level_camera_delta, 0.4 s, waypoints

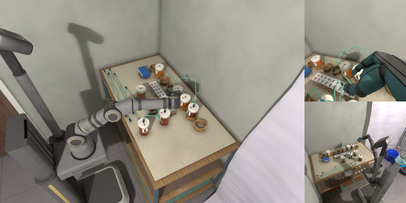R 118 838 853, -44 62 65, 86 8 51, 14, tips 13 21 104, 13 58 106, 6 37 62. Base. Camera 1187, 0 73 68, 100 0 0

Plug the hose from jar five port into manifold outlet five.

R501500502500500500500t500500500i500500500m500500500 B557549500
